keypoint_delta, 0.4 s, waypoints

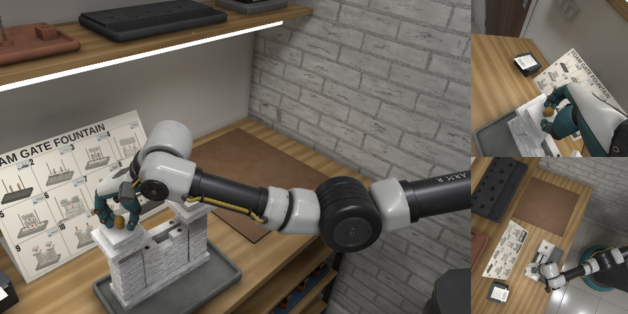R -194 538 543, 0 100 0, -95 0 32, 25, tips 15 27 124, 24 67 125, 6 67 125, -10 41 60, -22 40 54. Base. Camera 1575, 3 56 83, 100 -6 0

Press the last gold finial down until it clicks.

R502476500506501497489500503t500495501i500504500m500504500r500499505l500499504 B500500500
